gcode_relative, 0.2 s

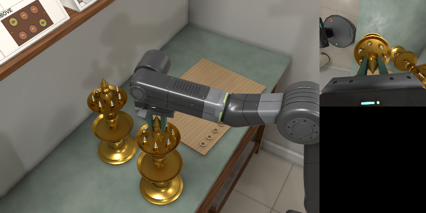R 610 -75 1133, 0 0 -100, 100 9 0, 27. Base. Camera 346 550 1912, 26 -65 -72, -94 -34 -4

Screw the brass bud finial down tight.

G91 G1 X-0.3 Y0.0 Z-0.2 A0.0 B0.0 C-24.8 S0.2
